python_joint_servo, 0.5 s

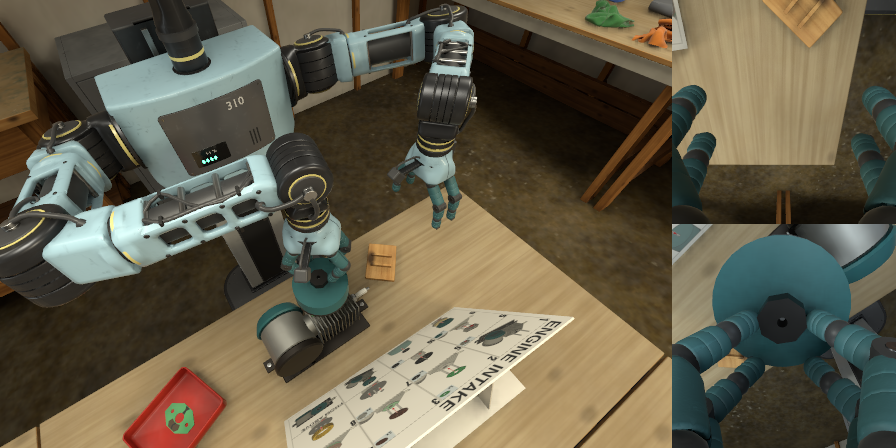R joints 101 14 -87 91 101 -96 -154, 430 17 231, 0 0 -100, -61 -79 0, 29, tips 19 -23 131, 19 22 131, -19 22 131, -19 -22 131. L joints 105 68 -92 118 100 -97 50, 411 267 215, 0 0 -100, -100 0 0, 100, tips 19 58 131, 19 -58 131, -19 -58 131, -19 58 131. Torso joints 653. Base. Camera 706 -87 723, -54 28 -79, 54 84 -7
right.servo_j([1.771, 0.241, -1.517, 1.589, 1.764, -1.667, -2.690])
right.gripper.move(0.029)
right.move_thumb(0.019, -0.023, 0.131)
right.move_index(0.019, 0.022, 0.131)
right.move_middle(-0.019, 0.022, 0.131)
right.move_ring(-0.019, -0.022, 0.131)
left.servo_j([1.826, 1.189, -1.612, 2.059, 1.748, -1.699, 0.876])
left.gripper.move(0.100)
left.move_thumb(0.019, 0.058, 0.131)
left.move_index(0.019, -0.058, 0.131)
left.move_middle(-0.019, -0.058, 0.131)
left.move_ring(-0.019, 0.058, 0.131)
torso.move(0.653)
base.move(0.000, 0.000, 0.000)

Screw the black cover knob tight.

right.servo_j([1.804, 0.207, -1.563, 1.507, 1.797, -1.634, -1.904])
right.gripper.move(0.008)
right.move_thumb(0.019, 0.013, 0.110)
right.move_index(0.019, -0.028, 0.095)
right.move_middle(-0.019, -0.026, 0.098)
right.move_ring(-0.019, 0.026, 0.098)
left.servo_j([1.826, 1.187, -1.612, 2.059, 1.748, -1.699, 0.877])
left.move_thumb(0.019, 0.059, 0.131)
left.move_index(0.019, -0.059, 0.131)
left.move_middle(-0.019, -0.059, 0.131)
left.move_ring(-0.019, 0.059, 0.131)
